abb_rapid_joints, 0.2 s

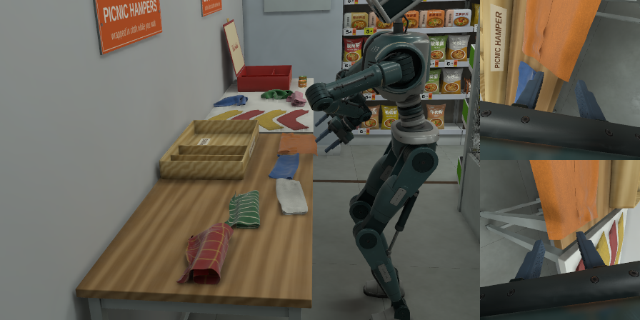R joints 43 48 -103 141 -15 -94 4, 321 -146 36, 75 1 -66, 66 6 75, 50. L joints 76 17 -133 136 9 -103 48, 320 88 35, 75 -2 -66, -66 -7 -75, 50. Torso joints 418. Base. Camera 362 2136 706, 14 -93 -34, -99 -13 -4
T_ROB_R: MoveAbsJ [43.0,47.6,-103.2,140.5,-15.0,-94.1,4.4], vmax, fine, tool0;
T_ROB_R: g_MoveTo 49.7;
T_ROB_L: MoveAbsJ [76.4,17.2,-133.1,135.5,9.0,-103.4,47.9], vmax, fine, tool0;
T_ROB_L: g_MoveTo 49.7;
Set_torso [418.0];
Set_base [0.0,0.0,0.0];

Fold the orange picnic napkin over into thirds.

T_ROB_R: MoveAbsJ [40.6,47.4,-104.3,140.0,-20.6,-94.4,8.0], vmax, fine, tool0;
T_ROB_L: MoveAbsJ [75.2,14.4,-135.9,134.7,6.8,-107.0,47.4], vmax, fine, tool0;
Set_base [0.1,0.0,0.0];
